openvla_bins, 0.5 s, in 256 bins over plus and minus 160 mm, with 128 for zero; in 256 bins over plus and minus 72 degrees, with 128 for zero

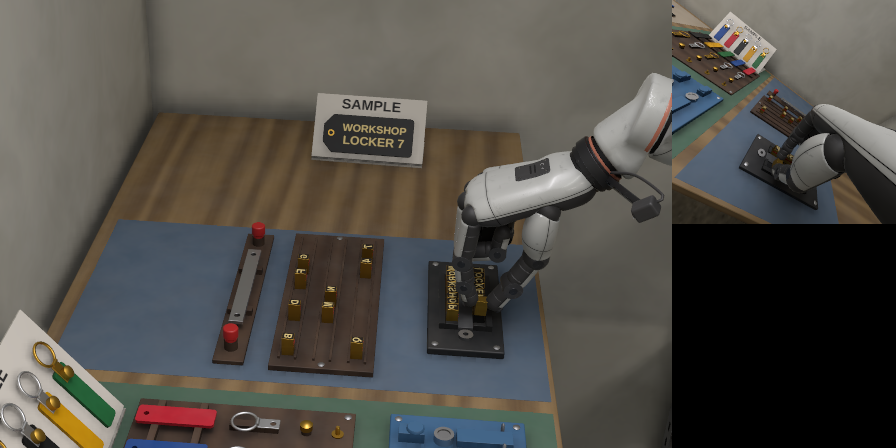R 174 82 1332, -19 84 51, -98 -22 -1, 1, tips 22 50 176, 23 80 178, 9 64 90, -14 60 80, -31 59 73. Base. Camera 799, 3 -86 -51

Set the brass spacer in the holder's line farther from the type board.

127 131 131 128 130 130 0 128 128 128 128 128 128 128 128 128 128 128 128 128 128 128 128 128 128
